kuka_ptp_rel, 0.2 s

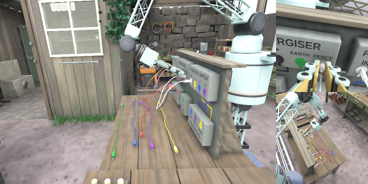R joints -16 58 94 14 87 7, 536 234 302, -87 0 -50, 0 100 0, 13. Torso joints 331. Camera 757 1141 494, 2 -95 -32, -100 -1 -4

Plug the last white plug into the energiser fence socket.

PTP_REL {A1 0.01, A2 0.02, A3 -0.01, A4 0.05, A5 0.04, A6 -0.02}
GRIP(23.6)
